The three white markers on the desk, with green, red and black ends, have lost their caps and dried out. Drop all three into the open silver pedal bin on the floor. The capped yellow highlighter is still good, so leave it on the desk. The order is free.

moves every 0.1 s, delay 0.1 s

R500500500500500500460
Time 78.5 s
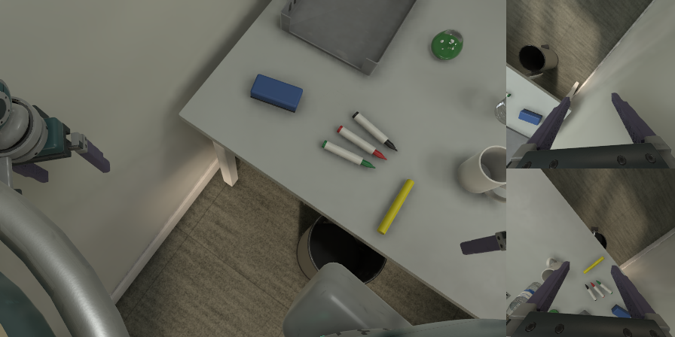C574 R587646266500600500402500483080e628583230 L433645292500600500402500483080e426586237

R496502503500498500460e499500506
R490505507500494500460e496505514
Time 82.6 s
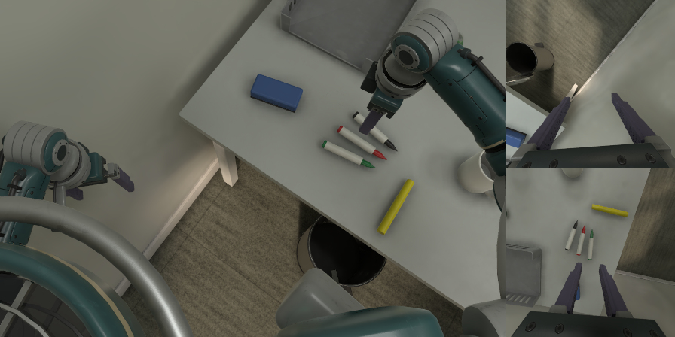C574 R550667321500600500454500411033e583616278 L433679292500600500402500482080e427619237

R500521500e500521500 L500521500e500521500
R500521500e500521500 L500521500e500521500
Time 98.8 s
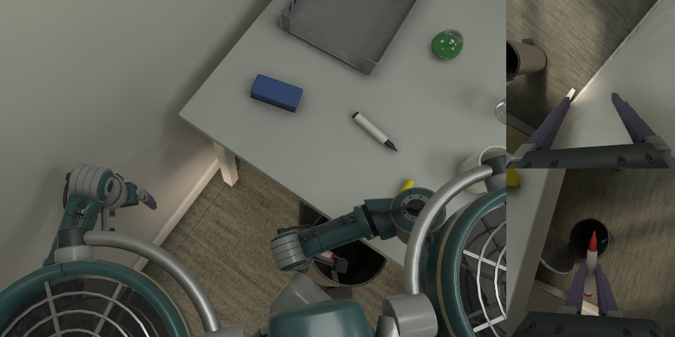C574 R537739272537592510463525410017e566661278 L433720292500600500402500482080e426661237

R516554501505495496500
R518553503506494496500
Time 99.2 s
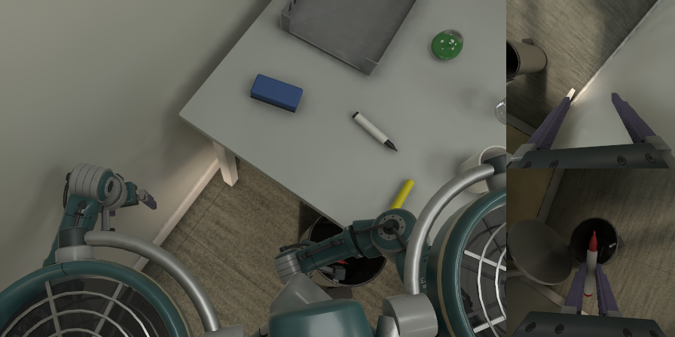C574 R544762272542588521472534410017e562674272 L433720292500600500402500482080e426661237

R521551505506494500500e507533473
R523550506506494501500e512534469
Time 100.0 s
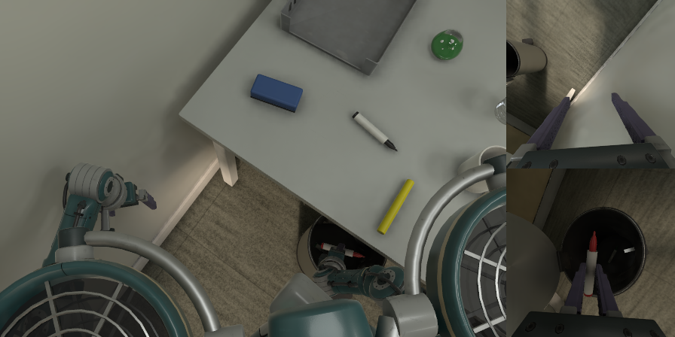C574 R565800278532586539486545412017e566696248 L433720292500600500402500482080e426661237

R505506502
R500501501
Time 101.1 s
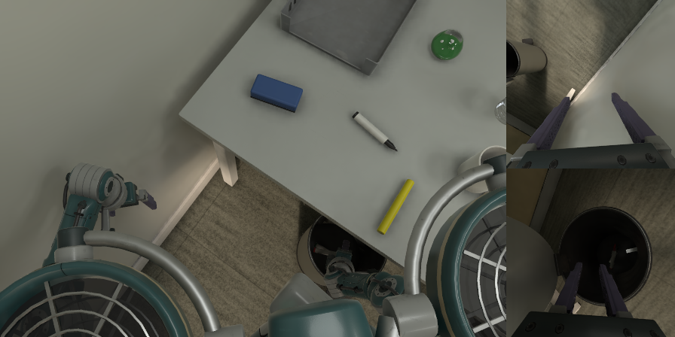C574 R568803278528587541487546412033e567698244 L433720292500600500402500482080e426661237

R486482494498504497500
R478471490498506495500
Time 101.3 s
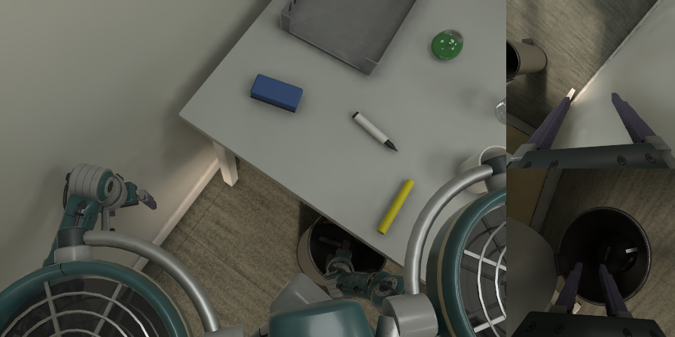C574 R567802278529587540487546412033e568698245 L433721292500600500402500482080e426661237

R474462488497507495500
R472457487495507496500
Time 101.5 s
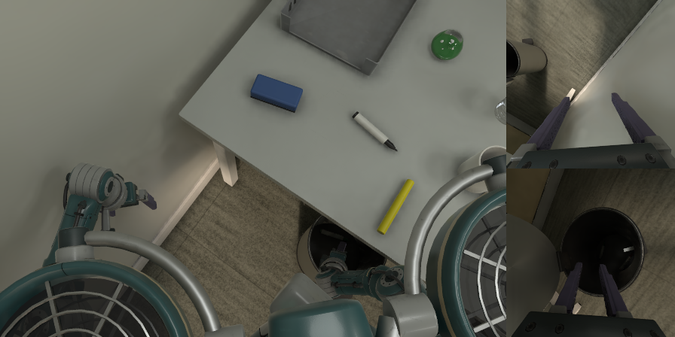C574 R563796276533586538484545412033e570696250 L433720292500600500402500482080e426661237

R473452488494508497500e500484524
R474450489493508499500e499483523
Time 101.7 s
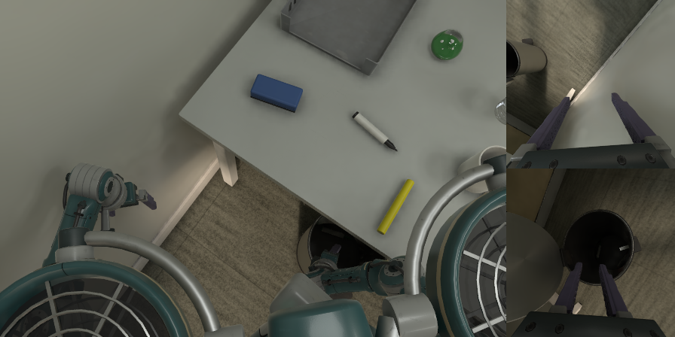C574 R555784272538587532480541411033e570691257 L433721292500600500402500482080e426661237

R476450490492508500500
R478448490491508501500
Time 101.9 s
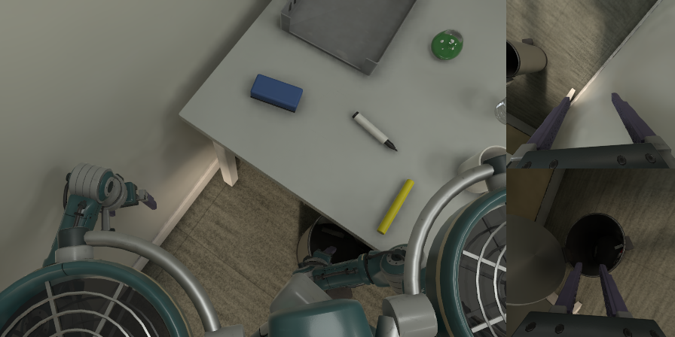C574 R551777271540588527476538411033e571689259 L433721292500600500402500482080e426661237

R479448492492508502500
R480447494492508503500
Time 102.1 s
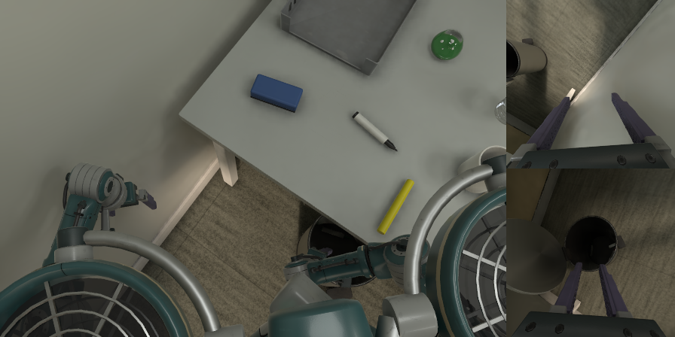C574 R545763268540590517469531410033e571684265 L433720292500600500402500482080e426661237

R482447496492507504500e499477519
R484446498492507504500e497467524
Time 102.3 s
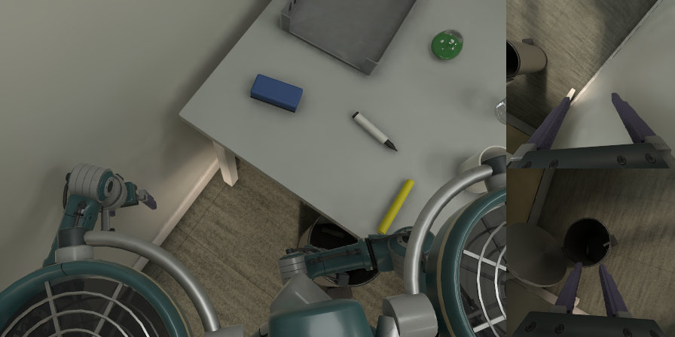C574 R541752267538592510464525410033e571680268 L433720292500600500402500482080e426661237

R486445501493507504500e497460525
R488444504494507505500e500453524
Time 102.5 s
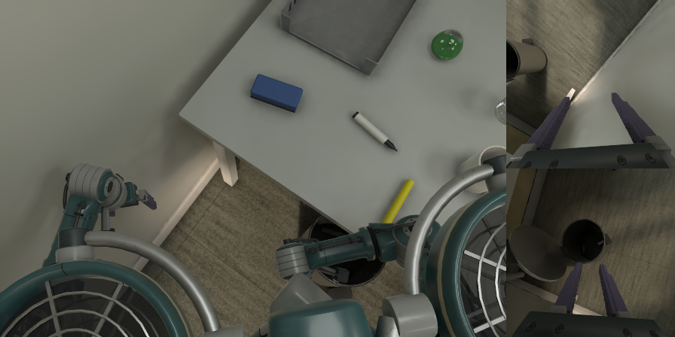C574 R539743267536593505460521411033e571676271 L433720292500600500402500482080e426661237

R492445508495507506500e505450520
R496446513496507506500e510453514
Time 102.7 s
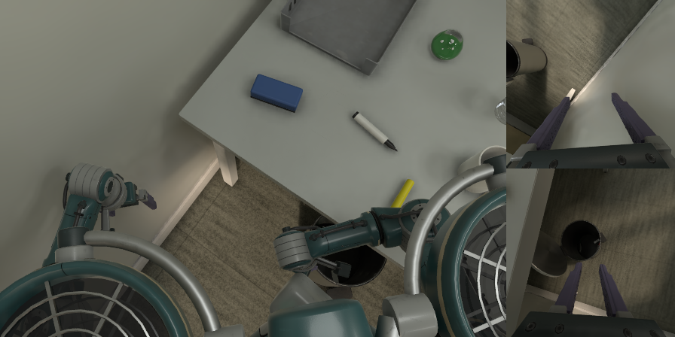C574 R536732267532595500455515412033e571667276 L433720292500600500402500482080e426661237

R501450522497507505500e516456509
R506456530498506505500e520462504
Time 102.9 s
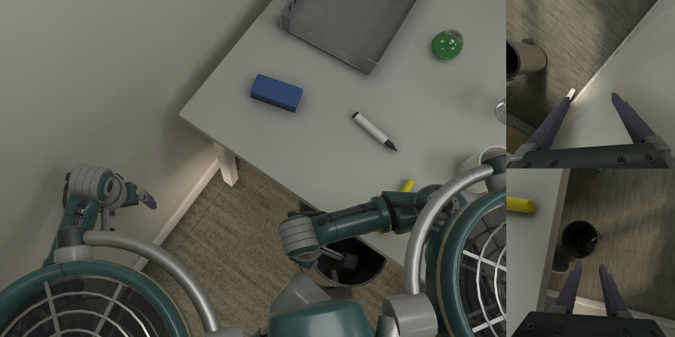C574 R535720270528596496451511414033e573657279 L433720292500600500402500482080e426661237

R513465539499506506500e526473499
R519475544500506506500e527484496
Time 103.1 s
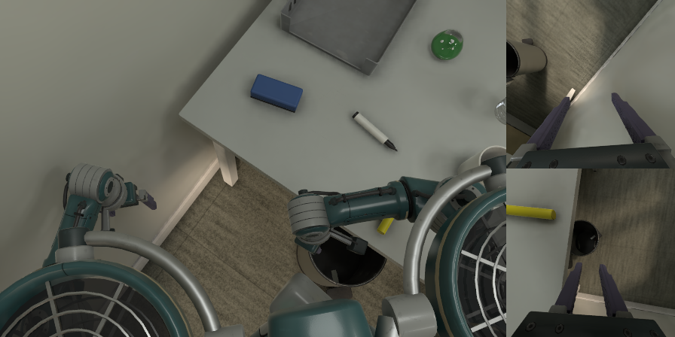C574 R537709278522597494446507416033e580646280 L433720292500600500402500482080e426661237

R523485548501506505500e524491495
R525491550502505505500e520494495
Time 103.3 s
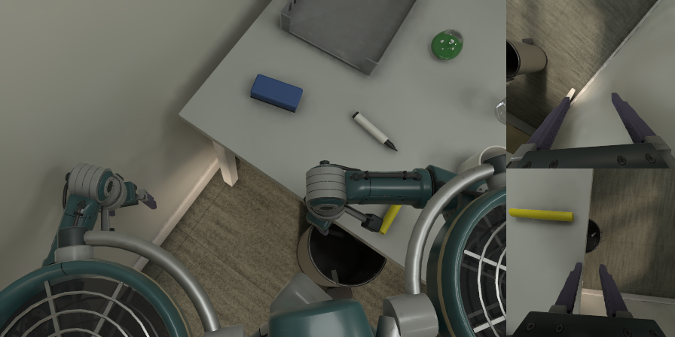C574 R540705285519598492443505418033e583645279 L433720292500600500402500482080e426661237

R527496551503505505500
R527500551504505505500
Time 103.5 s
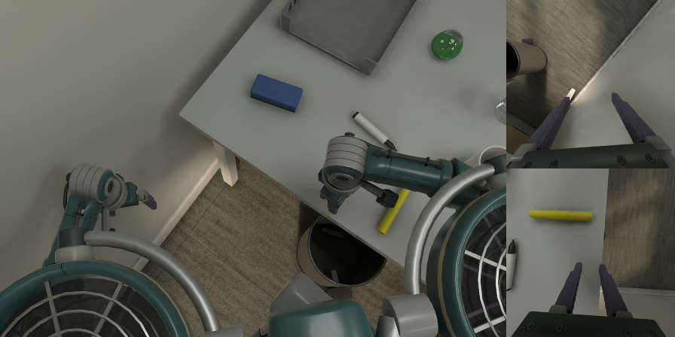C574 R545703295515599492439503421033e587643278 L433721292500600500402500482080e426661237

R528503551504504505500
R528505551504504505500
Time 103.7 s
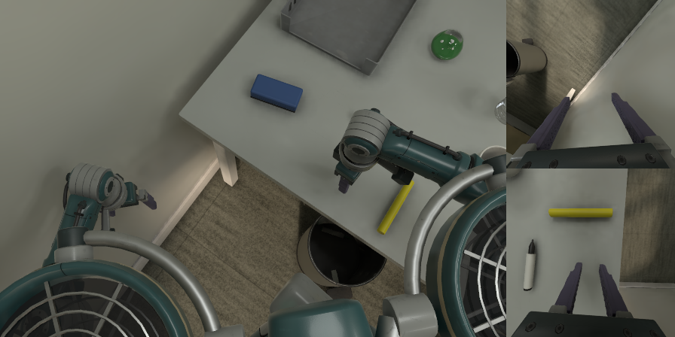C574 R552703309509599494436502423033e590644278 L433720292500600500402500482080e426661237

R527507550505504505500
R526508548505504504500
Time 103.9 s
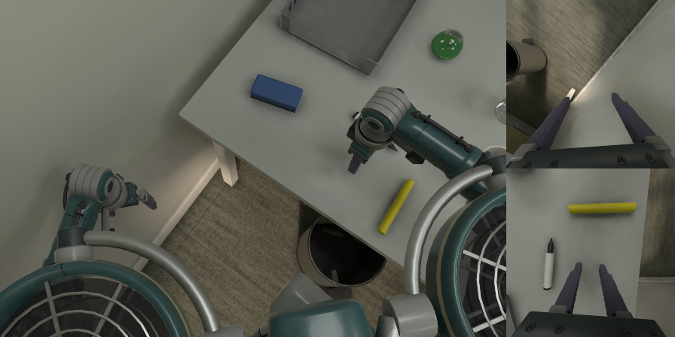C574 R558704319505600496433500426033e588644278 L433720292500600500402500482080e426661237

R522508540505504504500
R517507531505504504500
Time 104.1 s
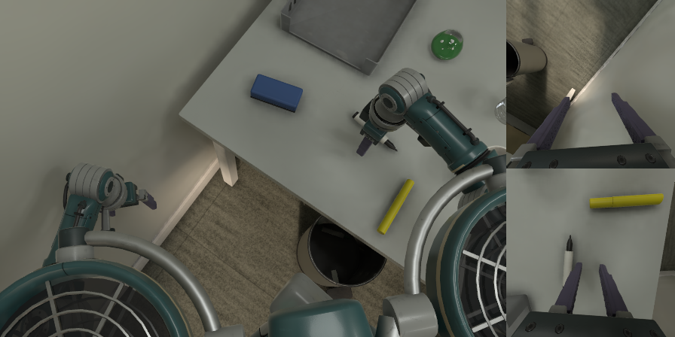C574 R562705327502600498432500427033e586645279 L433720292500600500402500482080e426661237

R510505518
R503502508502501500500
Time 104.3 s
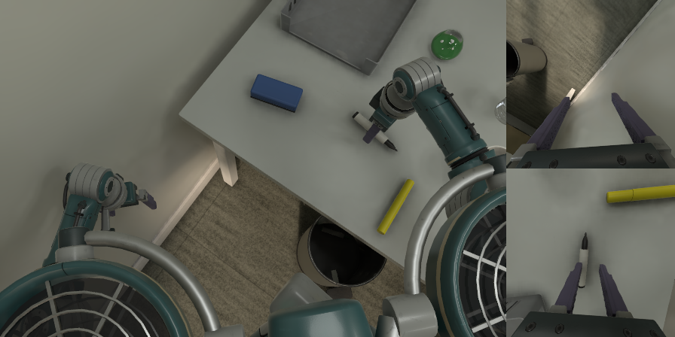C574 R566707334498600501429500429033e581646280 L433720292500600500402500482080e426661237

hold
hold
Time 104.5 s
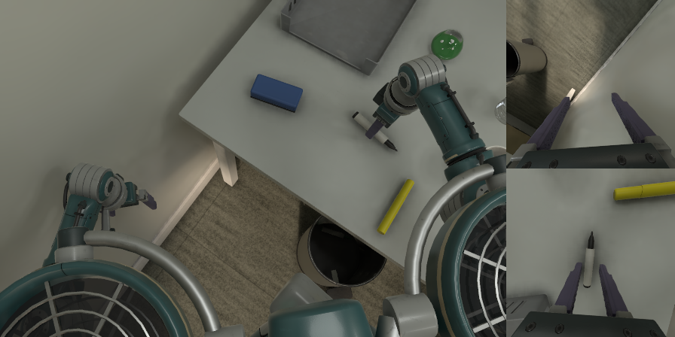C574 R566707335498600502429500429033e581646280 L433720292500600500402500482080e426661237

R500501500
hold
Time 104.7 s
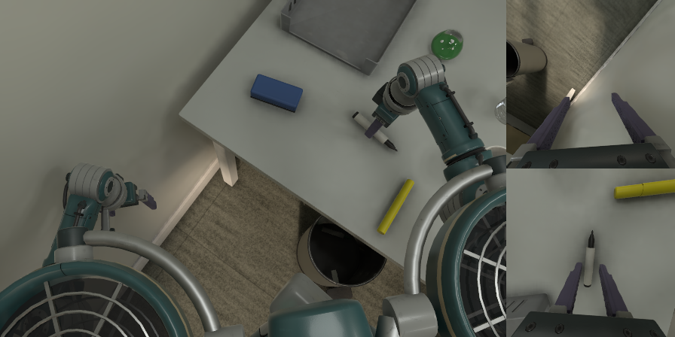C574 R566707335499600502429501430033e581646280 L433720292500600500402500482080e426661237

hold
R500507500499500500500
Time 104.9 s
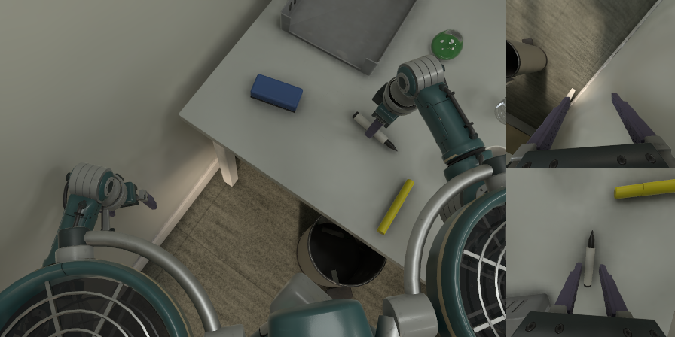C574 R566707335499600502429501430033e581646280 L433720292500600500402500482080e426661237

R500513500498500499500
R500515500
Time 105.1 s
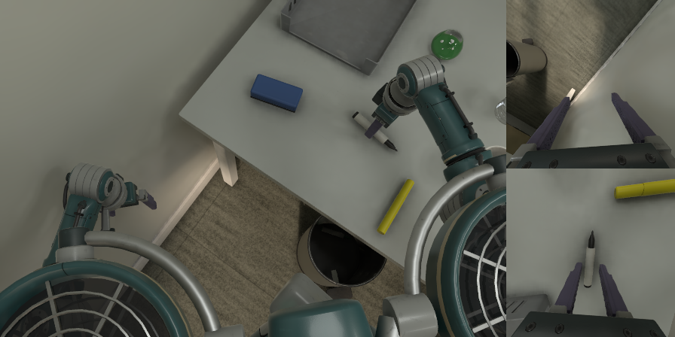C574 R567709335499600501429500430033e579647280 L433720292500600500402500482080e426661237

R500512501500500500475
R500508501
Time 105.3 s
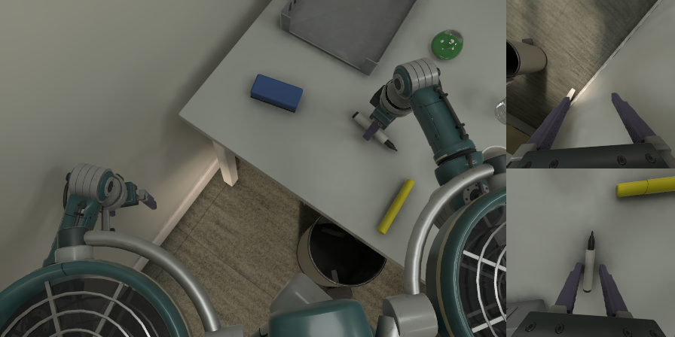C574 R566712335499600501429500430033e577648280 L433720292500600500402500482080e426661237

hold
hold
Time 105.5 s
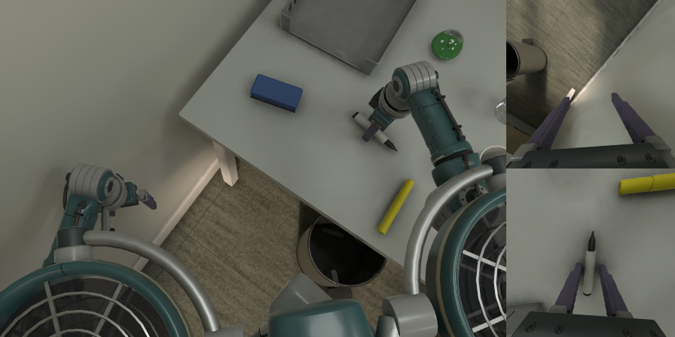C574 R567713335499600501429500430033e577649280 L433720292500600500402500482080e426661237

R500500500
hold
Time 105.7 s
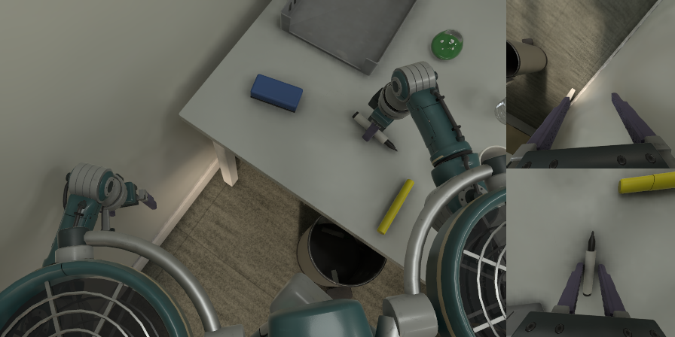C574 R566713335499600501429500430020e577649280 L433720292500600500402500482080e426661237

hold
hold
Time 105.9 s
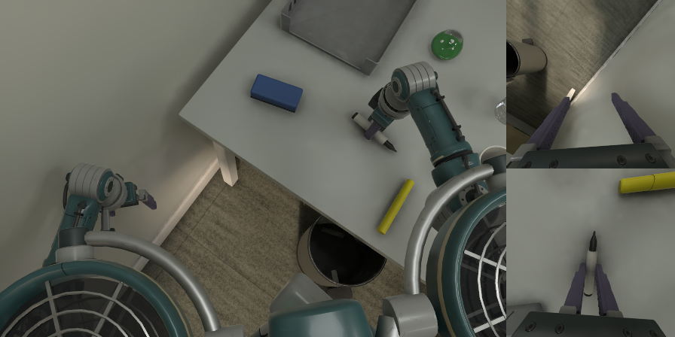C574 R566713335499600501429500430017e577649280 L433720292500600500402500482080e426661237

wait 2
R499488499
R497477497
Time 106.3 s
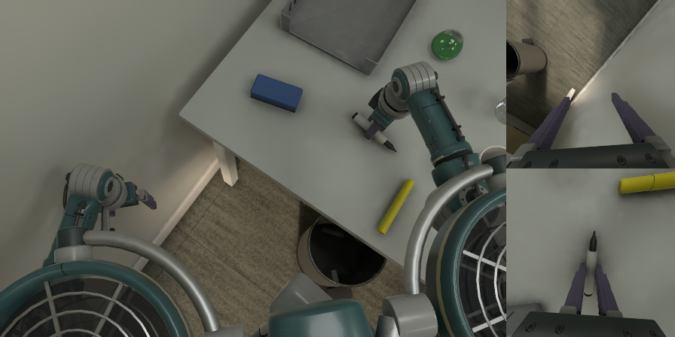C574 R566713335499600501429500430017e577649280 L433720292500600500402500482080e426661237

R492478489
R487488480499499499500
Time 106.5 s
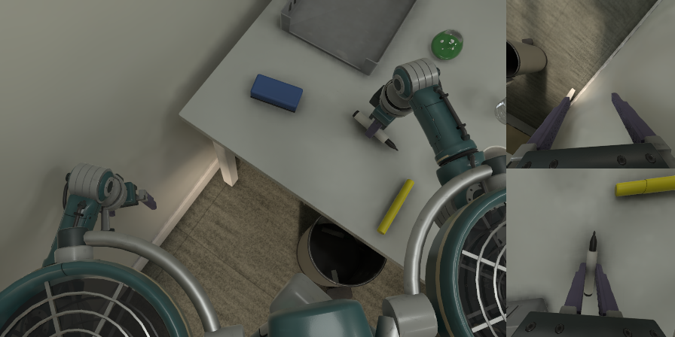C574 R566709335499600501429500430017e579647280 L433720292500600500402500482080e426661237

R483493474499498499500
R480493471
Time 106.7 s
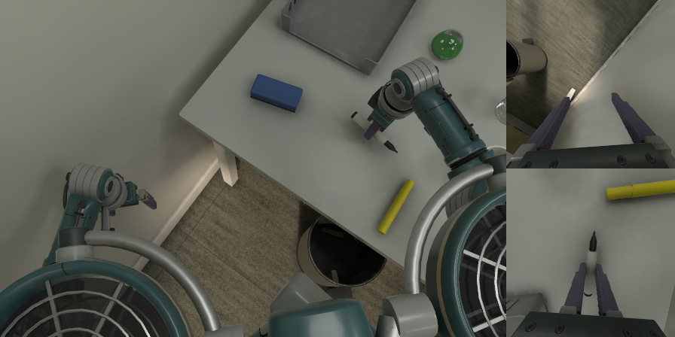C574 R562705330500600501430501429017e587646278 L433720292500600500402500482080e426661237

R475492463499498499500
R470492456499497499500e513494496
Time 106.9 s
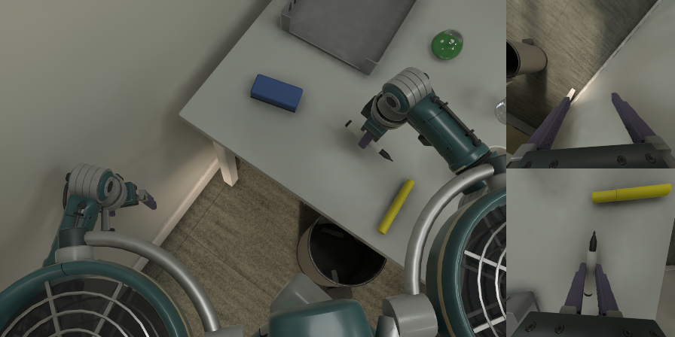C574 R558704323501600501430502428017e591645277 L433720292500600500402500482080e426661237

R467493452499497499500e506494497
R468496451499498498500
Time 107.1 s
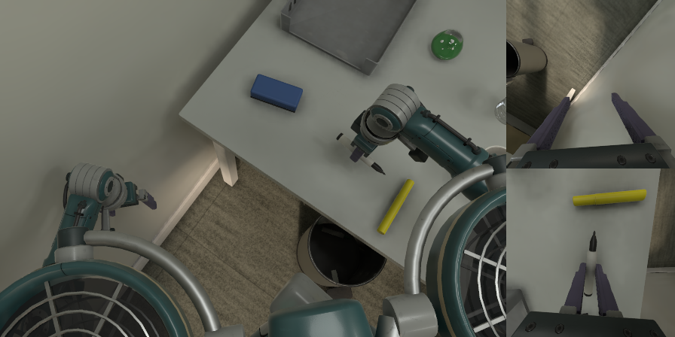C574 R552702314502600502432503427017e593644277 L433721292500600500402500482080e426661237

R468500452499498498500
R469505453500498498500
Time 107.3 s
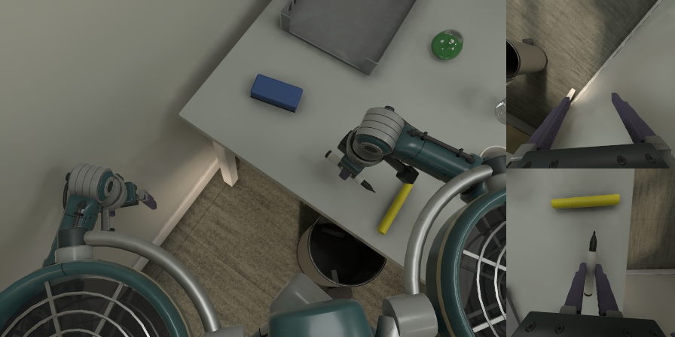C574 R545701304504600503433504426017e592644277 L433720292500600500402500482080e426661237

R470510453500498497500
R473518456500498497500
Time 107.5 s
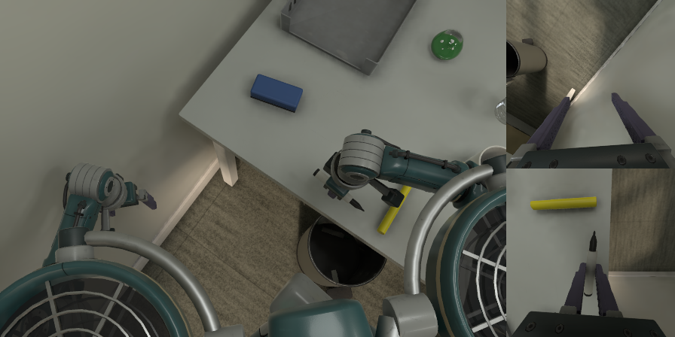C574 R539702294506600504434506425017e588645278 L433720292500600500402500482080e426661237

R477527461500499497500
R482535467501500496500
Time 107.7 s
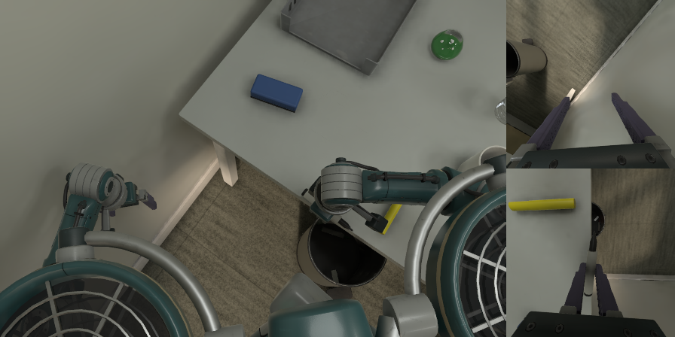C574 R535705287508600504435508424017e586646279 L433720292500600500402500482080e426661237

R488543474502500495500
R494549480503500495500
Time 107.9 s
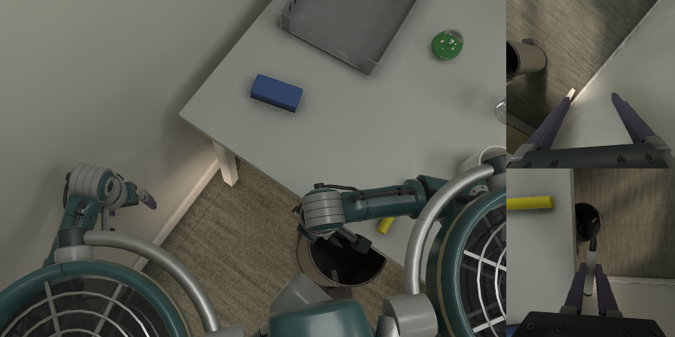C574 R531712280511599505436511424017e580650280 L433720292500600500402500482080e426661237

R500552486504501494500e481526496
R504554490504502494500
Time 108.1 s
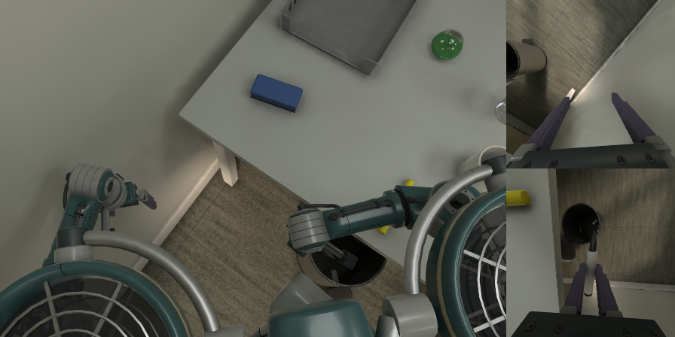C574 R530726275516598508436516425017e573659279 L433720292500600500402500482080e426661237

R508555494505502494500
R511554497506501495500
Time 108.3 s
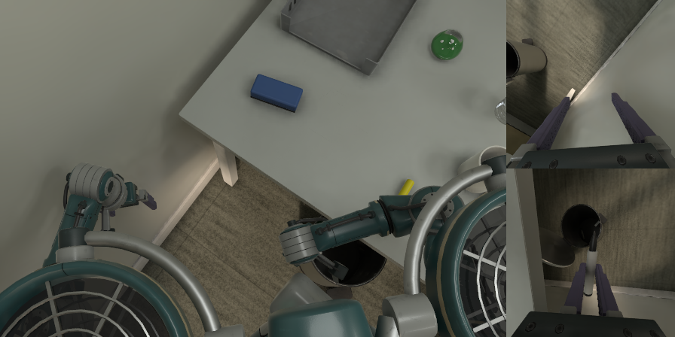C574 R531737273521597510436522426017e570665277 L433720292500600500402500482080e426661237

R514554499507501495500
R517553501508501495500
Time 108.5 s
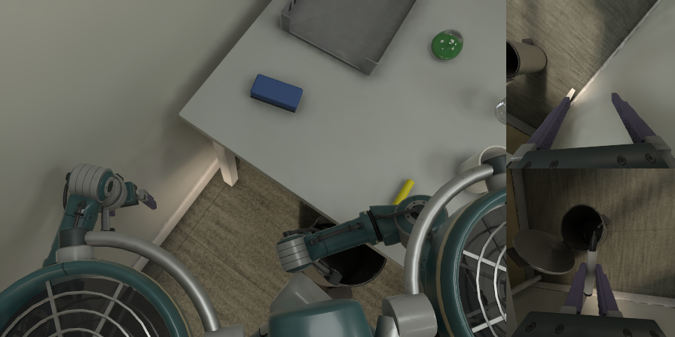C574 R533746273524596513436526428017e569668275 L433720292500600500402500482080e426661237

R520553502508501495500
R522551503508501496500e493525481
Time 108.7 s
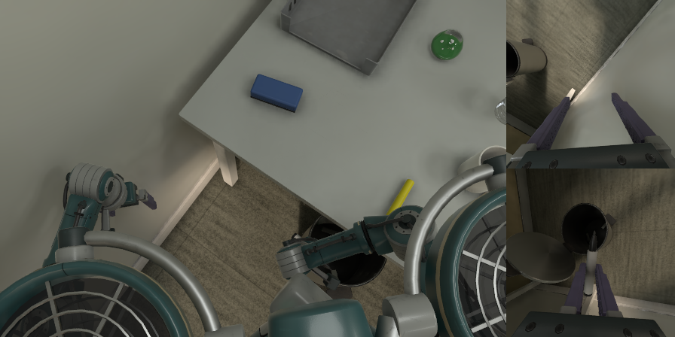C574 R537760273529593520437535430017e567678270 L433720292500600500402500482080e426661237

R524550505509501497500e494524480
R526549506509500498500
